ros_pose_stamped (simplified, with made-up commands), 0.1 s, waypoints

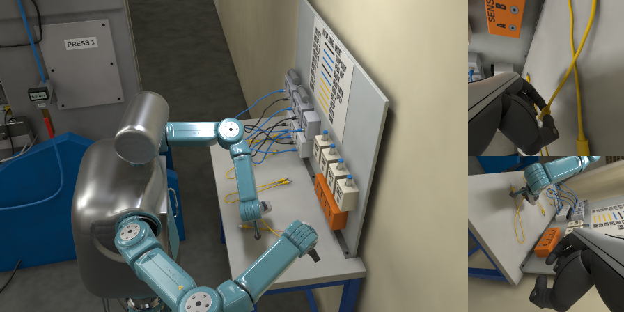R 539 -256 265, 50 0 -87, 0 100 0, 13, tips 17 28 106, 17 67 108, 6 44 75. L 436 139 29, -31 51 -80, -86 -51 0, 1, tips 18 -35 105, 18 -58 107, 7 -44 68. Base. Camera 225 -1057 1245, 9 79 -61, 99 -13 -2
right_pose: {position: {x: 0.5386, y: -0.2564, z: 0.2653}, orientation: {x: -0.001, y: 0.966, z: -0.001, w: 0.257}}
right_gripper: {position: 0.0126}
right_thumb: {thumb_x: 0.0174, thumb_y: 0.0275, thumb_z: 0.1063}
right_index: {index_x: 0.0173, index_y: 0.0665, index_z: 0.1079}
right_middle: {middle_x: 0.0060, middle_y: 0.0437, middle_z: 0.0745}
left_pose: {position: {x: 0.4362, y: 0.1389, z: 0.0294}, orientation: {x: -0.826, y: 0.468, z: 0.273, w: 0.155}}
left_gripper: {position: 0.0006}
left_thumb: {thumb_x: 0.0177, thumb_y: -0.0355, thumb_z: 0.1054}
left_index: {index_x: 0.0183, index_y: -0.0584, index_z: 0.1074}
left_middle: {middle_x: 0.0065, middle_y: -0.0438, middle_z: 0.0683}
base: {forward: 0.0000, left: 0.0000, turn_left: 0.000}

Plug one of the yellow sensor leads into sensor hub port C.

right_pose: {position: {x: 0.5392, y: -0.2557, z: 0.2653}, orientation: {x: -0.005, y: 0.965, z: 0.002, w: 0.260}}
right_gripper: {position: 0.0131}
right_thumb: {thumb_x: 0.0167, thumb_y: 0.0278, thumb_z: 0.1065}
right_index: {index_x: 0.0168, index_y: 0.0671, index_z: 0.1080}
right_middle: {middle_x: 0.0060, middle_y: 0.0438, middle_z: 0.0745}
left_pose: {position: {x: 0.4379, y: 0.1367, z: 0.0474}, orientation: {x: -0.826, y: 0.471, z: 0.269, w: 0.154}}
left_gripper: {position: 0.0009}
left_thumb: {thumb_x: 0.0187, thumb_y: -0.0415, thumb_z: 0.1023}
left_index: {index_x: 0.0201, index_y: -0.0513, index_z: 0.1033}
left_middle: {middle_x: 0.0065, middle_y: -0.0438, middle_z: 0.0643}
base: {forward: -0.0003, left: -0.0003, turn_left: 0.000}
